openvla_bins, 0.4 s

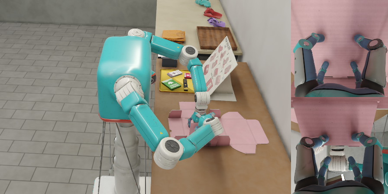R 288 122 1618, -3 -4 100, -71 -70 -5, 65, tips 0 -39 123, 42 0 123, 0 39 123, -40 0 123. L 288 184 1800, -3 83 56, 69 -39 61, 84, tips 0 49 123, 49 0 123, 0 -49 123, -49 0 123. Base. Camera 1174, 2 -83 -56

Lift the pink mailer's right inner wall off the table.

129 138 89 111 128 127 132 128 128 128 126 128 128 128 128 128 128 128 128 128 128 128 128 128 128 170 128 128 128 128 128 128 128 128 128 128 128 128 128 128 128
